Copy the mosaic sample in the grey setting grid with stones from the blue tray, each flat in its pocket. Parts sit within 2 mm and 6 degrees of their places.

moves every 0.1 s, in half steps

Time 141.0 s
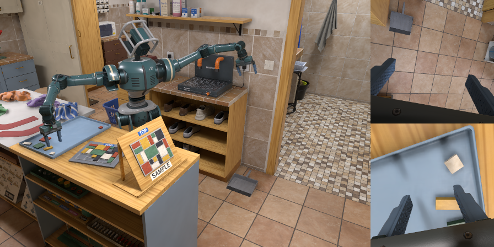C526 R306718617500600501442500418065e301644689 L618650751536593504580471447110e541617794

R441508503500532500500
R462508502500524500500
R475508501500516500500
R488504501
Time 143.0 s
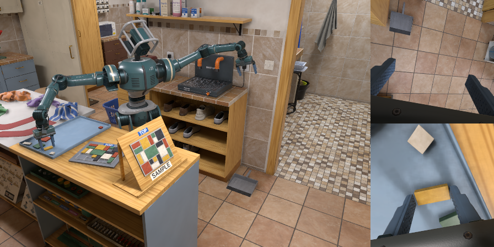C526 R296726618499600501427500431051e302644688 L618650751536593504580471447110e541617794

hold
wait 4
R500492500
R503482499
R514468493e496504505
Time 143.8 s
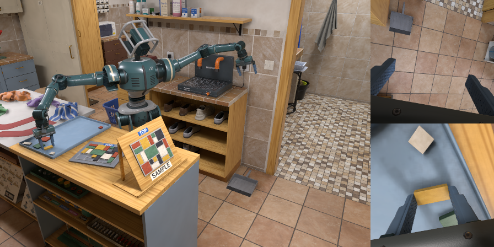C526 R296724618499600501427500431051e302644688 L618650751536593504580471447110e541617794

R529460490500502500500
R554462479500508500500
R575472471502516501500
R594484460500524500500
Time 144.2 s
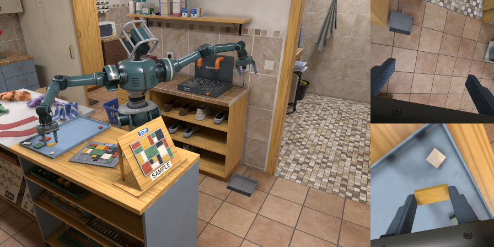C526 R307717614499600501423500436051e302646687 L618650751536593504580471447110e541617794

R601494459500528500500
R604500458500530500500
R606500457500530500500
R607500456500530500500
